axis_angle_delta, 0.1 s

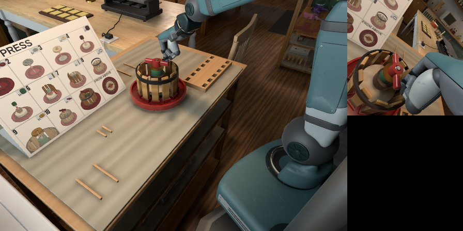R 552 80 163, 1 0 -100, 99 13 1, 0, tips 21 44 80, 17 52 126, 6 43 75. Base. Camera -62 453 572, 61 -39 -68, -54 -84 0

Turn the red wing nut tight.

position: -0.6 0.7 -0.1; rotation: 0.22 0.61 0.76 0.6; thumb: 0.0 0.0 0.0; index: 0.2 -1.3 -0.5; middle: 0.0 0.0 0.0
base: 0.0 0.0 0.0
